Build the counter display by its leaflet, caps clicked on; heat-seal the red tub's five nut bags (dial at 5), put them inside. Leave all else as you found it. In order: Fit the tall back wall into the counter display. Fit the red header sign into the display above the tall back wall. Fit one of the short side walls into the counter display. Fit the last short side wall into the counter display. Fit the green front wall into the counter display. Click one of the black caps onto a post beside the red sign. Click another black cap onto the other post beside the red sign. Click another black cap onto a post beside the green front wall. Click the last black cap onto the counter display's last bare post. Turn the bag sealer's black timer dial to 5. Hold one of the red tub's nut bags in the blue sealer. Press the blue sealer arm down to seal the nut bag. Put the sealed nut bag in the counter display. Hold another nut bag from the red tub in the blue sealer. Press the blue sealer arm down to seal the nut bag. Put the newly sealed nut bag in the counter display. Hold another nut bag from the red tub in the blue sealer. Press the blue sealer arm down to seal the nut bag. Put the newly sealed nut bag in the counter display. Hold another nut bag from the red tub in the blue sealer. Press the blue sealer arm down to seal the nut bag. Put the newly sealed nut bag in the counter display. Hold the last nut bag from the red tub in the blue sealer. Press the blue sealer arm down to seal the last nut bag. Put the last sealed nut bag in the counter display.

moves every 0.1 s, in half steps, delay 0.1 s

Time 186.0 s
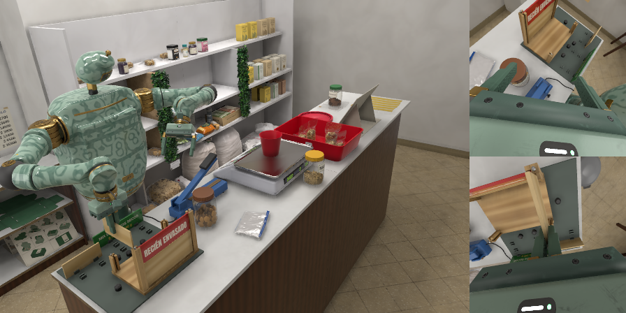C526 R392684493499600500439500421004e320632501 L431664587487572432402500519110e458632694

R502500504
R502500504
R502500504
R502502504
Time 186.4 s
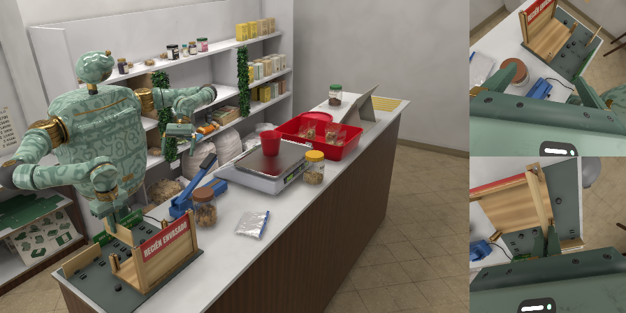C526 R392684493499600500438499421004e320632501 L431664587487572432402500519110e458632694

hold
R498504500
R496506498
hold
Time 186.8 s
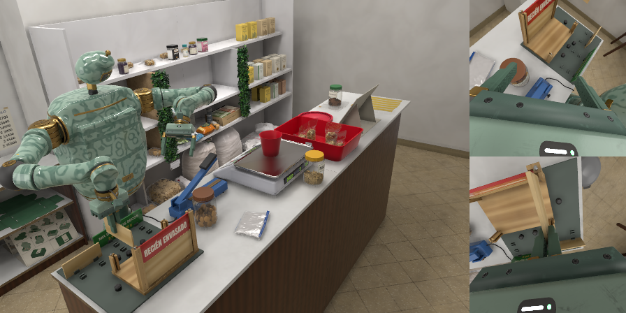C526 R392685493500600500438499421004e320633501 L431664587487572432402500519110e458632694

R498500498
hold
hold
R500522500
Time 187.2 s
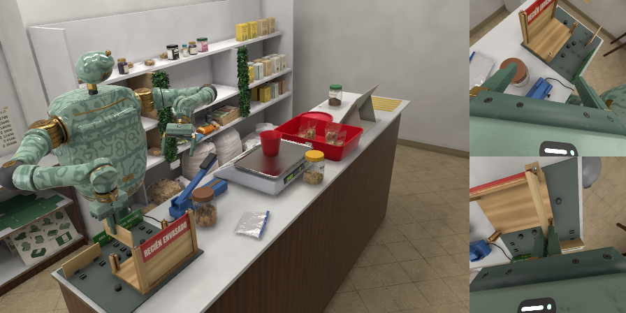C526 R392685493499600500439500421004e320633501 L431664587487572432402500519110e458632694

R500546500
R502564500
R502570498
R500568500
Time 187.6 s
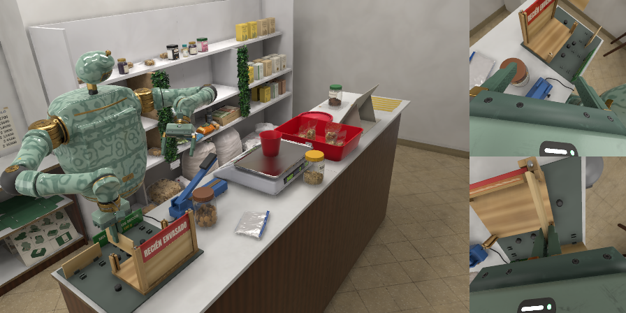C526 R392699492499600501439500421004e320639501 L431664587487572432402500519110e458632694

R500558500
R500546500500498500500
R500536498
R498524498
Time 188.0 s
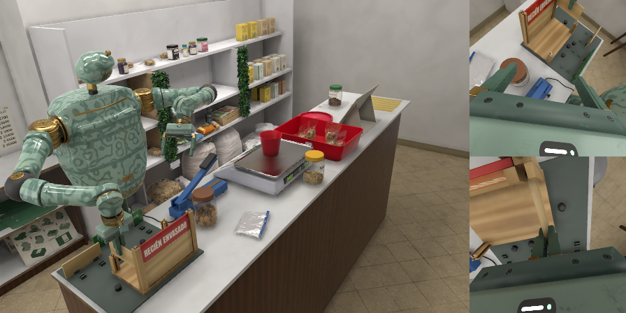C526 R392708492499600501439500420004e321644502 L431664587487572432402500519110e458632694

R498514500
R498506500
hold
R500500502
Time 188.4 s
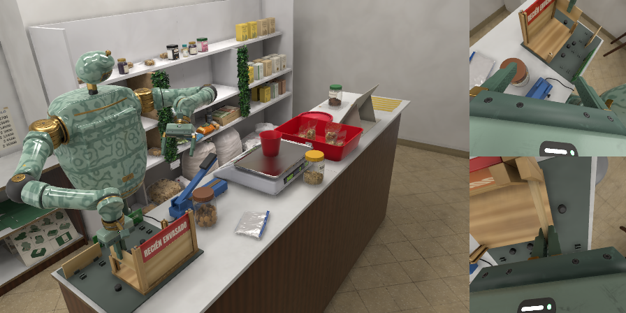C526 R392710492499600500439500420004e321645502 L431664587487572432402500519110e458632694

R500500502500502500500
R502500504500504500500
R502500504500504500500
R502500504500504500500
R502502504500504500500
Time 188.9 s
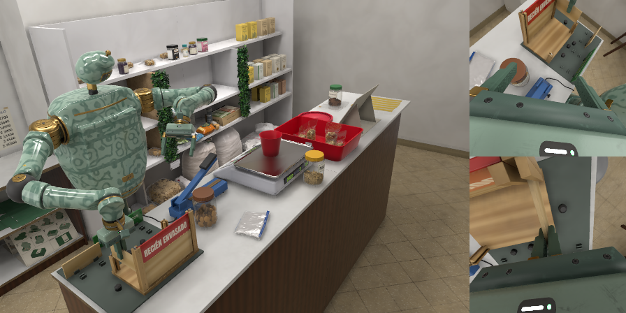C526 R392710492499600500438499422004e322645503 L431664587487572432402500519110e458632694

hold
hold
R500506502500500498500
R498508500500496498500
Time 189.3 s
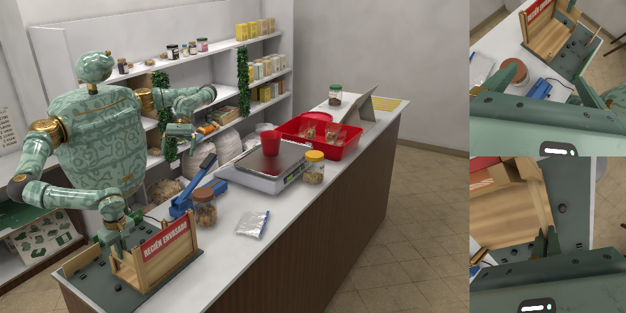C526 R392711492498600500437499422004e322646503 L431664587487572432402500519110e458632694

hold
hold
hold
R500524500
R500550500
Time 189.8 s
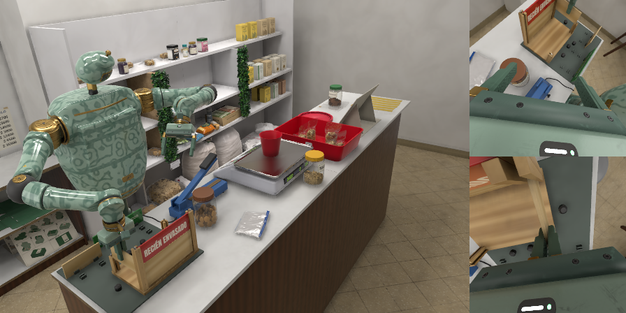C526 R392712492499600500439500421004e322647503 L431664587487572432402500519110e458632694

R498560500
R498554500
R498542500
R498528502
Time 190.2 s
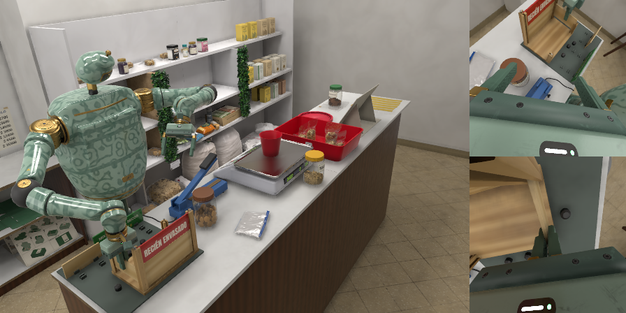C526 R392725492499600500439500421004e323653505 L431664587487572432402500519110e458632694

R500512500
R500504500
hold
hold
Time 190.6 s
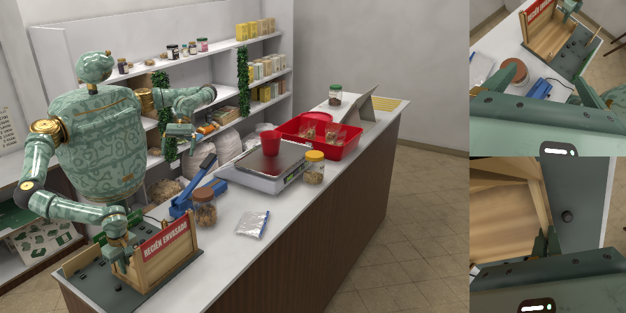C526 R392727492499600500439500421004e323653505 L431664587487572432402500519110e458632694

R498500500500500500524
hold
hold
hold
hold
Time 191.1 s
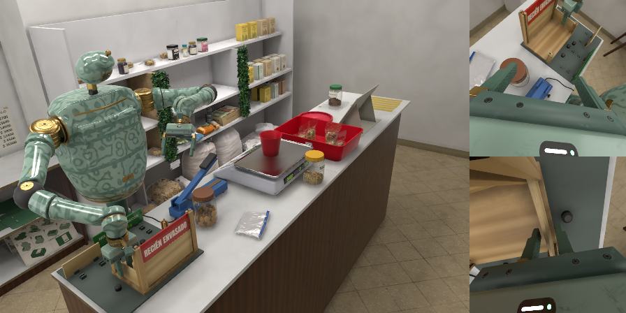C526 R392727492499600500439500421028e323653505 L431664587487572432402500519110e458632694

hold
R500484502
R500456502
R496430504500498500500
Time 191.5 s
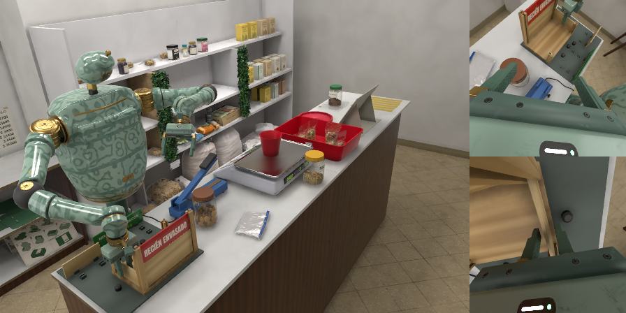C526 R392725492499600500439499421028e322652504 L431664587487572432402500519110e458633694

R486416505500496500500
R477428509500488500500
R473458510500476500500
R471484512502466500500
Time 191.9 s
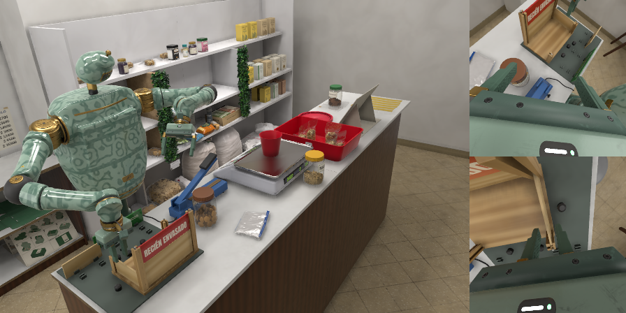C526 R389710494499600500444499417028e316645502 L431664587487572432402500519110e458632694

R467496512502462500500
R465500514500462502500
R461504516500462502500
R459506516500462500500
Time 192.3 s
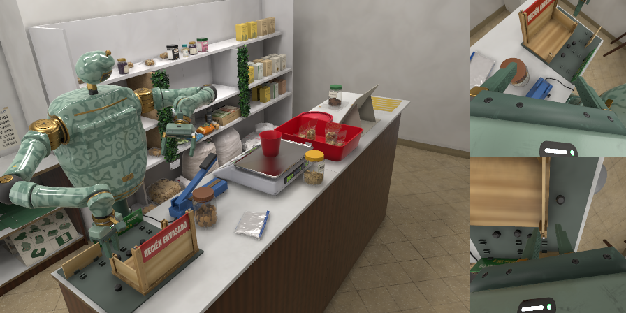C526 R382709496499600500468500405028e309645501 L431664587487572432402500519110e458633694

R459506514500462500500
R461506516500462500500
R461504516500462500500
R461504516500462502500
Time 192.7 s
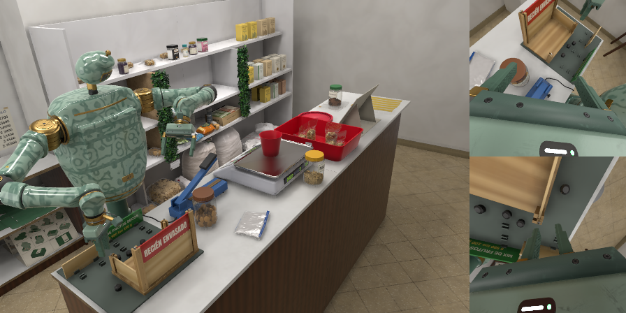C526 R374710499500600499496499400028e300645502 L431664587487572432402500519110e458633694

R459506516502464502500
R459506516502464500500
R459506516500462500500
R461506516500462500500
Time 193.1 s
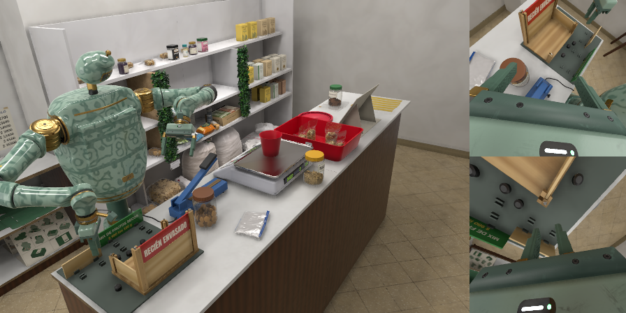C526 R365711503500600500523500403028e292645503 L431664587487572432402500519110e458633694

R461506516500462502500
R461504514500464502500
R461506516500464500500
R461506516500462500500
